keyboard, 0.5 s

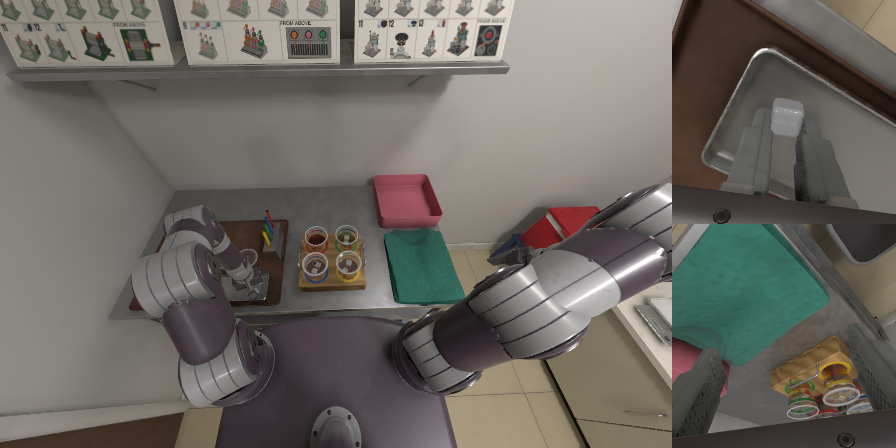R 457 621 265, -32 93 17, -49 -1 -87, 94. L -328 884 324, 0 100 0, -92 0 -38, 21. Base. Camera 928, 0 81 59, 100 0 0

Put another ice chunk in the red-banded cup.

L> d63 r61 w36 e3 x4
